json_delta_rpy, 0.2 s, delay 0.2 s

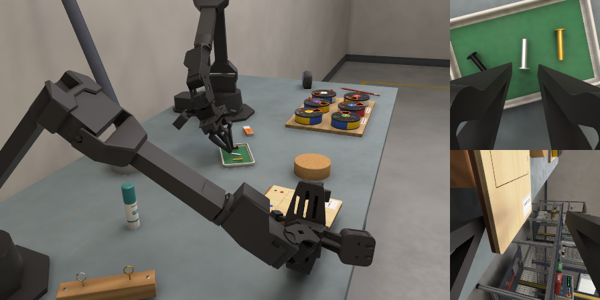R 535 -120 60, 6 95 -30, 2 30 95, 66. L 226 150 27, 37 8 -92, 24 -97 1, 21. Camera 652 -742 477, -40 82 -42, 90 43 -3

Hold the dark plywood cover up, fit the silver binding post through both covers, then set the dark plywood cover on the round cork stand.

{"right": {"position": {"x": 0.8, "y": 2.4, "z": -0.8}, "grip": 0.99}, "left": {"position": {"x": -0.2, "y": 0.4, "z": -2.3}}}
